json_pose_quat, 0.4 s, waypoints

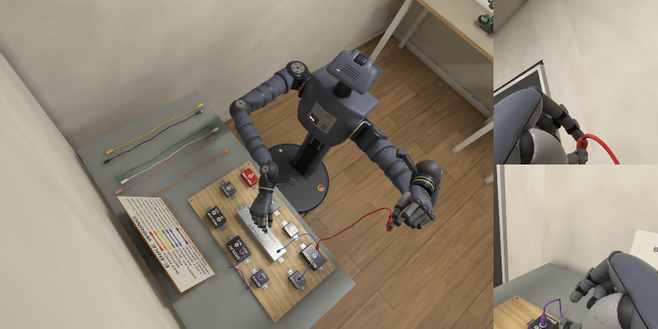R 657 182 223, 25 64 -73, 90 13 41, 10, tips 15 29 124, 15 65 126, 6 43 74, -10 40 66, -21 39 59. L 561 422 681, 91 -4 -41, -40 -30 -86, 0, tips 13 -37 122, 18 -57 124, 6 -45 63, -10 -42 56, -21 -38 54. Base. Camera 1057 255 1448, -38 -23 -89, -71 69 12
{"right": {"position": [0.657, 0.182, 0.223], "rotation": [0.100, -0.559, -0.744, -0.353], "gripper": 0.010, "thumb": [0.015, 0.029, 0.124], "index": [0.015, 0.065, 0.126], "middle": [0.006, 0.043, 0.074], "ring": [-0.010, 0.040, 0.066], "little": [-0.021, 0.039, 0.059]}, "left": {"position": [0.561, 0.422, 0.681], "rotation": [0.308, -0.672, 0.505, -0.446], "gripper": 0.000, "thumb": [0.013, -0.037, 0.122], "index": [0.018, -0.057, 0.124], "middle": [0.006, -0.045, 0.063], "ring": [-0.010, -0.042, 0.056], "little": [-0.021, -0.038, 0.054]}, "base": [0.000, 0.000, 0.000]}

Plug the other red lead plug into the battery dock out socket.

{"right": {"thumb": [0.015, 0.028, 0.125], "middle": [0.006, 0.044, 0.074], "ring": [-0.010, 0.041, 0.066], "little": [-0.021, 0.039, 0.058]}, "left": {"thumb": [0.019, -0.058, 0.113], "index": [0.020, -0.036, 0.115], "middle": [0.006, -0.044, 0.063], "ring": [-0.011, -0.042, 0.056], "little": [-0.020, -0.038, 0.054]}}
